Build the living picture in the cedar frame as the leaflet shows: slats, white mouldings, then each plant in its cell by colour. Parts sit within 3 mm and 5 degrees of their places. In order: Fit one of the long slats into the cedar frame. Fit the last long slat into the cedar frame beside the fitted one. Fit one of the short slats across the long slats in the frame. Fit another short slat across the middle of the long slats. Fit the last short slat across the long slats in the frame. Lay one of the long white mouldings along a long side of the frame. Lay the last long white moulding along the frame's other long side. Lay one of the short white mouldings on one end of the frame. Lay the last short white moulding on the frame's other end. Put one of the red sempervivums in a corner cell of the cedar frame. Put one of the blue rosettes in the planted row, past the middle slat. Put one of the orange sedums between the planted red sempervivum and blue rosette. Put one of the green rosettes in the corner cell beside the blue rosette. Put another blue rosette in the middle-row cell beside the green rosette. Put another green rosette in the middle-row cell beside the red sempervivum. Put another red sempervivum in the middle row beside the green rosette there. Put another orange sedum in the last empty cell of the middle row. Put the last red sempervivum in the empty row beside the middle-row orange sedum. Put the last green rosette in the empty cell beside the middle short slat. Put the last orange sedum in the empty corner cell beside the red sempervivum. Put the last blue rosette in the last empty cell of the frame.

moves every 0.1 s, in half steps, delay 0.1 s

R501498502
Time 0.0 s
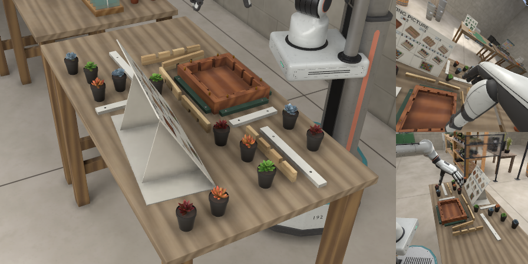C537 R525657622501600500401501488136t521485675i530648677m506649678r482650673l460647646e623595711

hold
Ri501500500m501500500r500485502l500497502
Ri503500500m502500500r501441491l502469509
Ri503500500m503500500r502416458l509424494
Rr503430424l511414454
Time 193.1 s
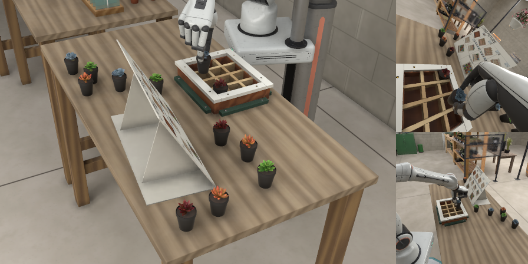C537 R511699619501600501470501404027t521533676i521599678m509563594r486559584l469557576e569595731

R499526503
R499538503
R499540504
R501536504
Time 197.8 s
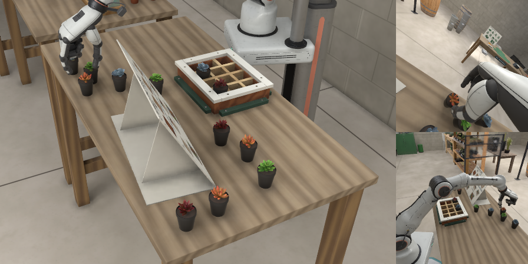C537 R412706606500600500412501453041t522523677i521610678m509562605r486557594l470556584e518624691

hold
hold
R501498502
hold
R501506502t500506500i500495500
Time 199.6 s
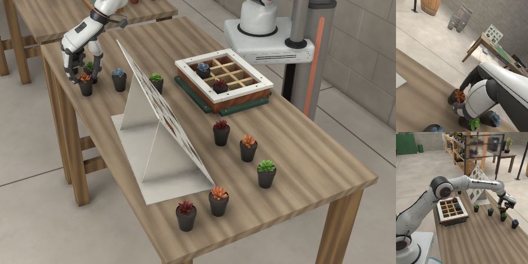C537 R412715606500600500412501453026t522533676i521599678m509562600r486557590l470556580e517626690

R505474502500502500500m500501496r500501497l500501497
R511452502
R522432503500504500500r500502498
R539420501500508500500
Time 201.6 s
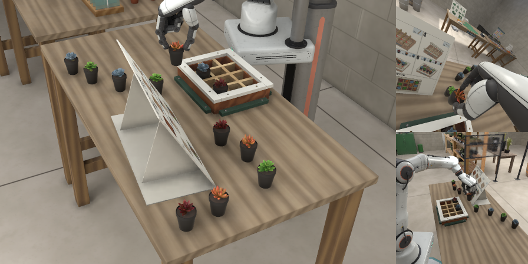C537 R492685606499600500401499511027t522533676i521599678m509563594r486559584l470558576e560600704

R606530500501522497500
R590540502503518497500
R562550501503512497500
R532548501501508496500
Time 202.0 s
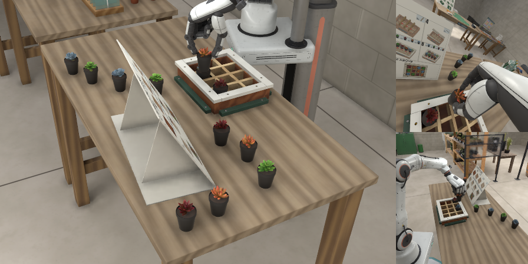C537 R513691606498600500404498527027t522533676i521599678m509563594r486559584l470558576e565600701

R515534501
R505516502
hold
R501500502
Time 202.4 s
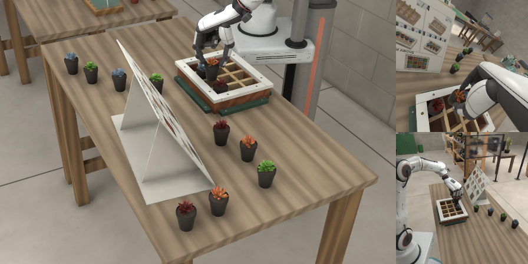C537 R518699606499600500405499530027t522533676i521599678m509563594r486559584l470558576e565601699

hold
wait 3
R499500503
hold
hold
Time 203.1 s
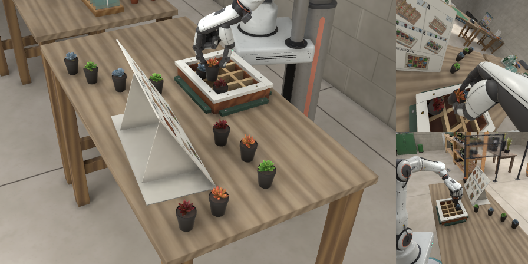C537 R518699606500600501405500530027t522533676i521599678m509563594r486559584l470558576e565601698

hold
R501512504501500502500
R501526504
R501538504
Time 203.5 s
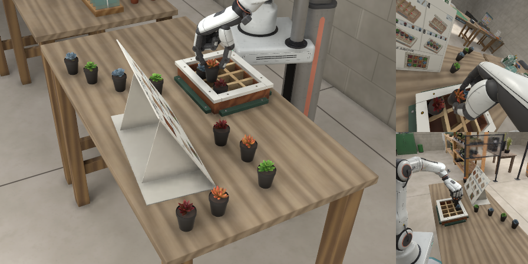C537 R518701607499600501405499530027t522533676i521599678m509563594r486559584l470558576e565602698

R501540502
R501538502t499504499r499500499
R499528503498500501500
R499518503
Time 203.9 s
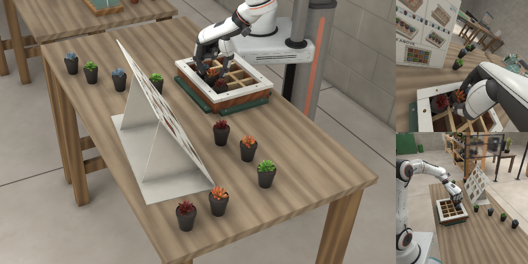C537 R518710607499600501405499530027t521533676i521599678m509563594r486559584l470558576e565603695

R499512503
hold
R501500502
hold
hold
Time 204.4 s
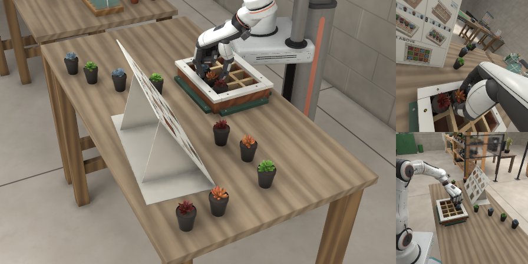C537 R518712607499600500405499530027t521533676i521599678m509563594r485559584l469558576e564603694

R501498502t500503500i501497500
R501496502t500501500i500499500
Rt500499500i500501500
R499492503t500499500i500501500
R499482503t500498500i500502500
R499466503t500497500i500502500
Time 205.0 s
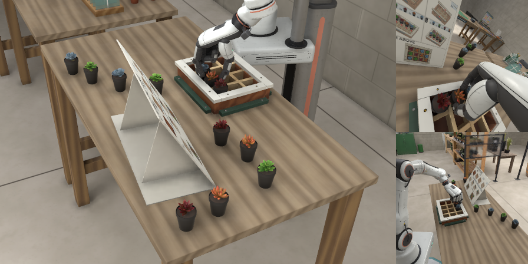C537 R518711607499600500405499530029t520531676i521600678m509563594r485559584l469558576e565603695

R494446502t500494500i500507500m500500502r500500502l500500501
R484432504t501492500i500509500m500499506r500498504l500499502
R456434503t501495500m500499508r500499507l500500504
R429448504t501497500m500499507r500499507l500500504
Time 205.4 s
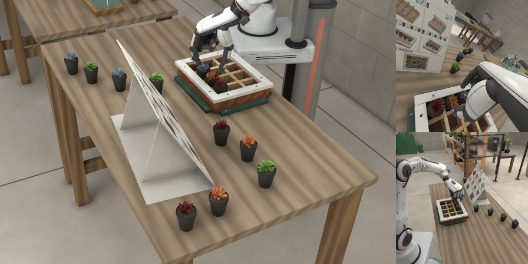C537 R515699607499600500405499530040t521524676i521608678m509562598r486558587l469557578e565601698

R408470503m500500505r500501504l500500504
R400490504r500500503
R398502505500500500500l501500502
R400508506l501499501
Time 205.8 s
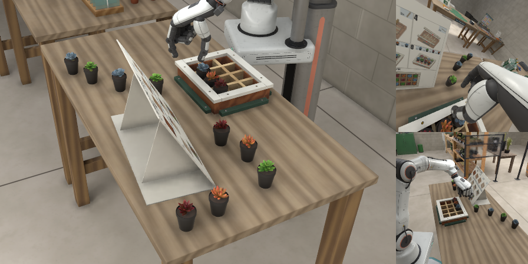C537 R495694607500600501405500530042t522523676i521610678m509562605r486558593l469557582e560602698

R402514505l501499501
R407522506l501499501
R431536503l501499501
R461546503
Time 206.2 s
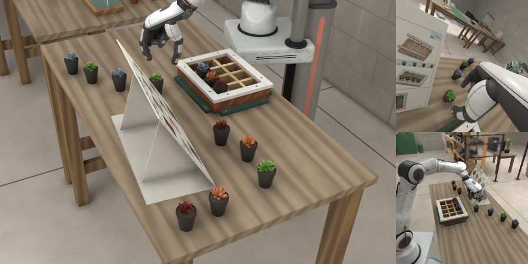C537 R475698607501600501405500530042t522523676i521610678m509562605r486557594l470556584e552606693

R484538502l500500501
R496524501
R503508501
R503502501500500500500
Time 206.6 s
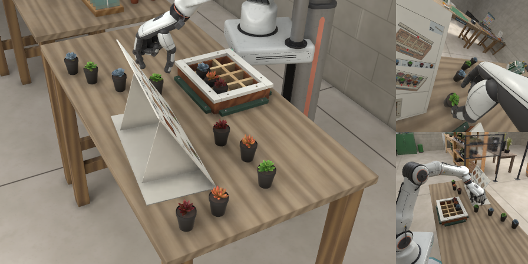C537 R471705607500600501405500530042t522523676i521610678m509562605r486557594l470556585e548608690

hold
hold
R503514501t500503500i500497500
R503530501t500506500i500495500
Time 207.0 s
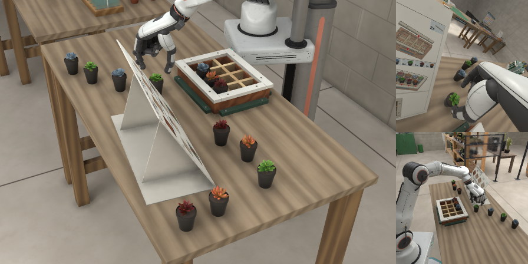C537 R471705607500600501405500530042t522523676i521610678m509562605r486557594l470556585e548608690

R503536501i500495500
R501532502t500505500i500494500
R501524504t500504500i500494500
R501516504t500504500i500494500
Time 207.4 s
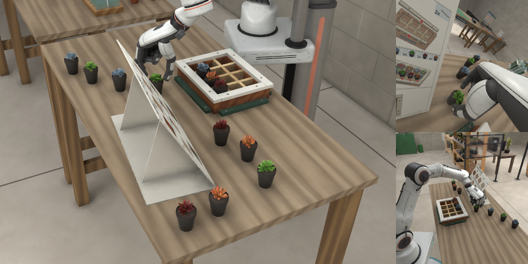C537 R471713607500600501405500530032t522529676i521604678m509562605r486557594l470556585e547610688

R501506502t500504500i500494500
Rt500504500i500494500
Rt500499500i500498499
Rt500503500i500495499m500500499r500500498l501500498
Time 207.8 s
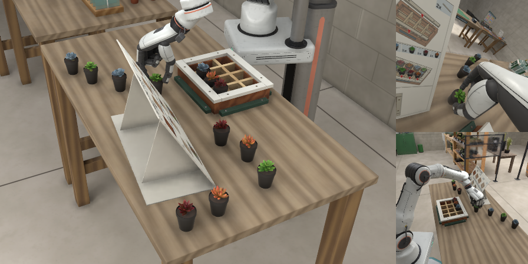C537 R471715607500600501405500530027t521532677i522598679m509562605r486557594l470556585e547610687

Rt500505499m500500495r500500496l501500496
Rr500500496
R503496501t500507499i500495499m500500495r500500496l501501496
R503482503t501506499i501494499m500500496r500500496l501501496
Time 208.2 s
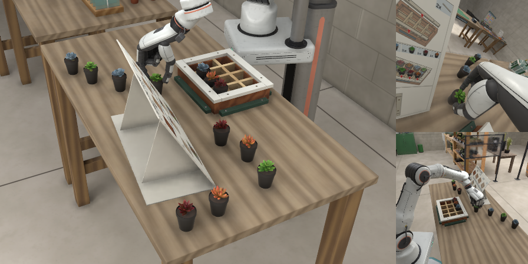C537 R471715607500600501405500530026t521532676i521598678m509562600r486557590l470556581e547610687

R506464506m500500496r500501496l500501497
R515442514m500500496r500501497l500501497
R530428523
R550422537i500494499m500501498r500502498
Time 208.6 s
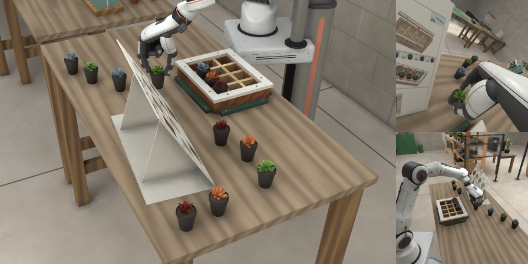C537 R473706609500600501405500530026t522532676i522598678m509562595r486558585l470557577e549608690

R564428549500502500500
R575438556
R579452561502500499500
R584478563
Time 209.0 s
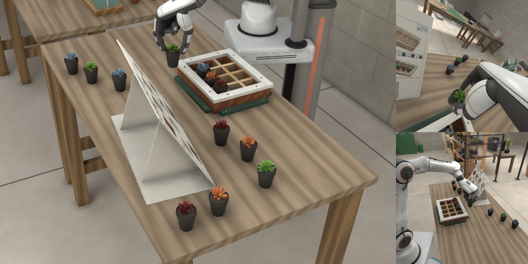C537 R487692619499600500405499531027t522533676i521598678m509563594r486559584l470558576e558600705

R584504561
R564530547
R541544532
R521540518
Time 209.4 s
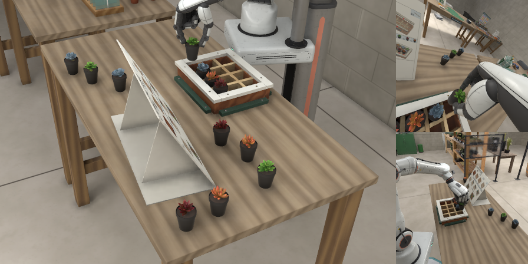C537 R502694631499600500405499530027t522532676i521598678m509563594r486559584l470558576e565596719

R510524509
R502510506
R501502502
hold
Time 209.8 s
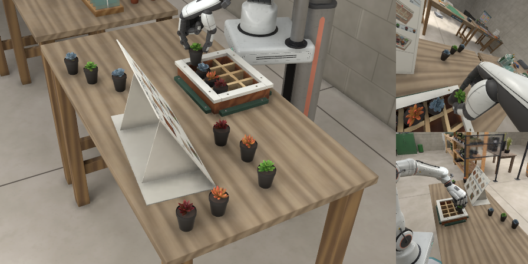C537 R504699632499600501405499530027t522532676i521598678m509563594r486559584l470558576e566596719

hold
R499512503
R497528503t500505500
R498540505
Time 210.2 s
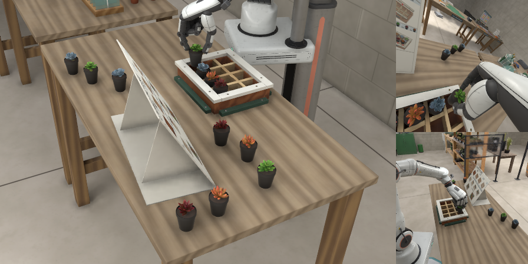C537 R504701632500600501405499530027t522532676i521598678m509563594r486559584l470558576e566596718

R499542504
R501536502
R501528502
R501518502
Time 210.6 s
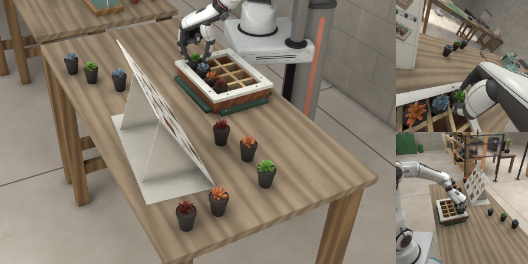C537 R504709633500600501405499530027t521532677i521598678m509563594r486559584l470558576e564596715

R501512502
hold
hold
hold
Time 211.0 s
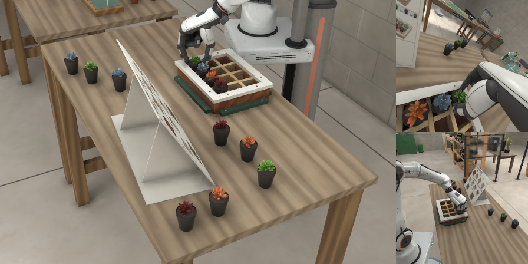C537 R504712633499600501405499530027t521532677i521598678m509563594r486559584l470558576e564597713

Rt500503499i501497499
R501498502t500499500i500499500
R499496503i500501500
R499492503t500498500i500502500
R501480502t500498500i500503500
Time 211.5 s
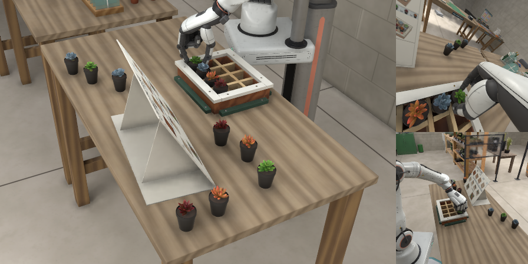C537 R504711633500600501405499530029t521531677i521599678m509563594r486559584l470558576e564597713

R501464502t500497500i500503500
R492444503500498500500t500493500i500508500m500499504r500499503l500499502
R481430505t500493500i500509500m500499508r500498506l499500504
R450434507500494500500m499500508r500498507l500500504
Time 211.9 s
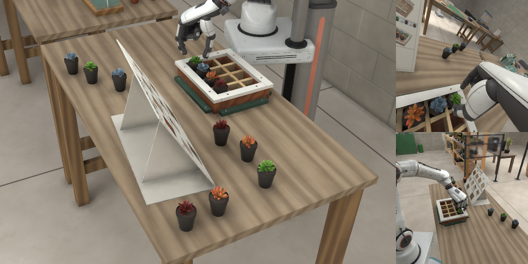C537 R503702633500600501404499529037t521526677i521605678m509562596r486559586l469557577e565596717

R419450510500488500500m499500506r500499506l500500504
R398474511500486500500m500500504
R392490513500486500500r500500502l500500502
R392500513501486502500l501500502
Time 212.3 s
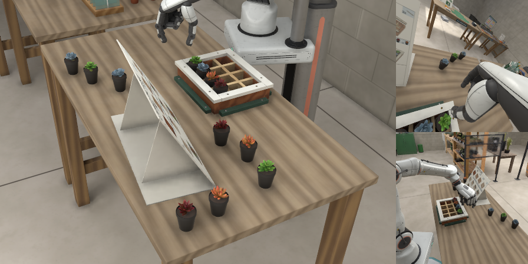C537 R485693634501600501402501521042t521522677i521610678m509562604r486557593l469557582e564596719

R392502513499486503500m500500501
R392504513499486503500l501499501
R392502513497486503500l500499501
R392502513497486503500l500499501
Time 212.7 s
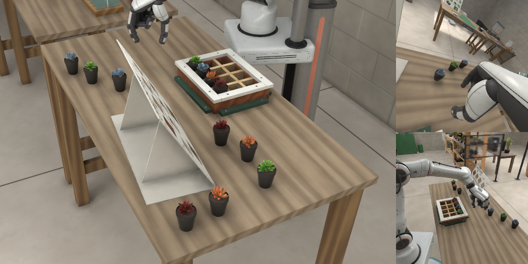C537 R462694636502600501401502510042t521522677i521610678m509562605r486557593l470556584e557597715

R390502514499486504500
R390504514499486504500
R392504513497484503500
R392502513497484503500
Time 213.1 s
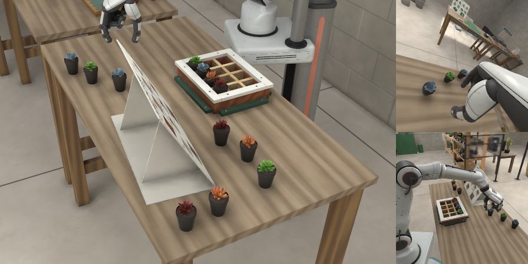C537 R438695638502600501400502499042t521522677i521610678m509562605r486557593l470556584e546601710

R392502513499486503500
R390502514499486504500
R392504513498486505500
R392506513497486503500
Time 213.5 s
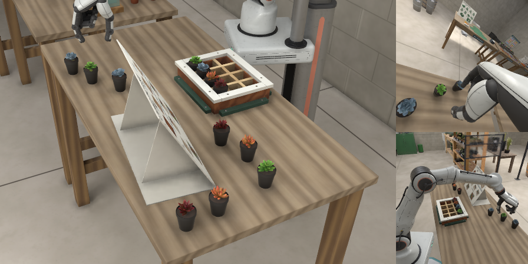C537 R414696640502600501401502487042t521522677i521610678m509562605r486557593l470556584e531608706

R398514513499488503500
R422532509499490503500
R453546504497494503500
R480540503
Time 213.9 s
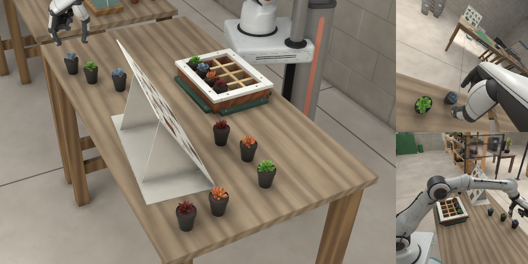C537 R395701641502600501402502479042t521522677i521610678m509562605r486557593l470556584e516619703

R494524502
R501510502
hold
hold
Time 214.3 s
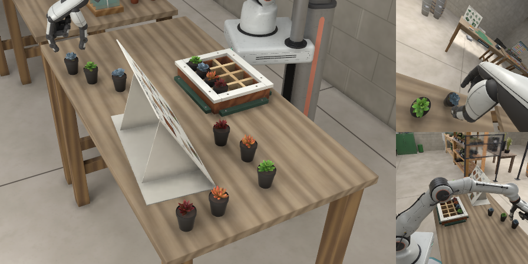C537 R393705642501600500402501478042t521522677i521610678m509562606r486557593l470556584e514621702

hold
hold
R503498501
R504498501
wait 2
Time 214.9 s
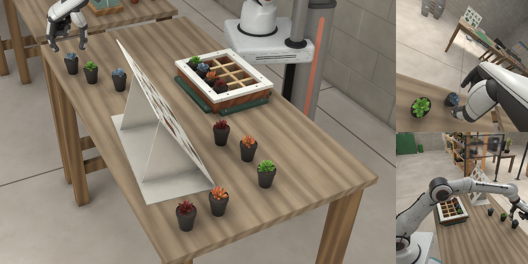C537 R393706641501600500402501479042t521522677i521610678m509562605r486557593l470556584e514621702

hold
R503512501t500506500i500494500
R502528499500498500500
R502538499t500506500i500494500
R501532502t500506500i500494500
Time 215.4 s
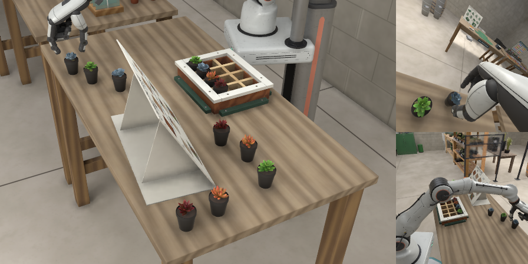C537 R394709641501600500402501478036t521526677i521606678m509562605r486557593l470556584e513622702

R503522503t500506500i500494500
R501514504t500505500i500494500
R501506502t500506499i500493499
Rt500504499i500496499m500500499
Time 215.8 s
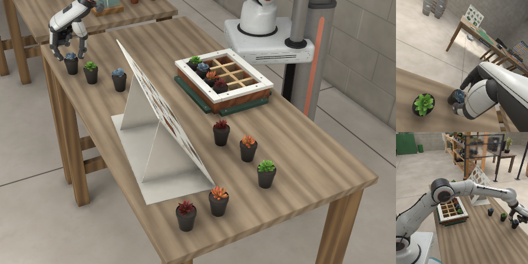C537 R393714641501600500403501478028t521532677i521600679m509562605r486557593l470556584e512623702

Rt501505499i501495499m500500496r499501496l501500497
Rm500499495r500500496
Rt500506499i500494499m500500495r500500496l501501496
Rt500506499m500500495r500500496l501501496
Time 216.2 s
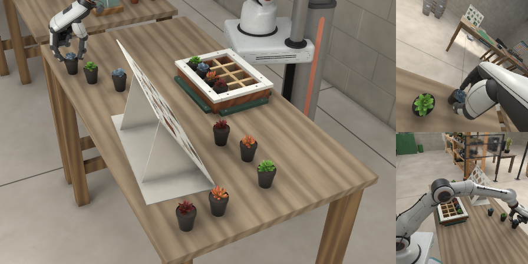C537 R393715641501600500403501478026t521533677i522599678m509561602r486557590l470556582e512623701

Rm500500496r500500496
Rm500500496r500501496l500501497
hold
R501496504m500501498r499502498l500501498
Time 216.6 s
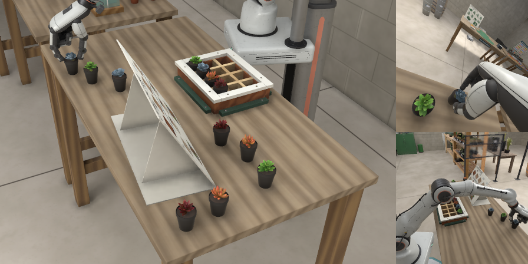C537 R393715641501600500403501478026t521533677i521599678m509561596r486557586l470557578e512623701

hold
hold
hold
R503482501
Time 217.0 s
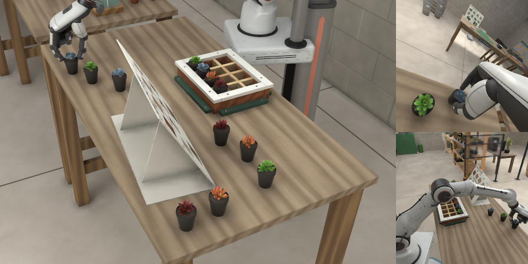C537 R393715641501600500403501478026t521533677i521599678m509562594r486559584l469558576e512623702

R507464502
R522444501500502500500
R539438501500504500500
R566444500500508500500
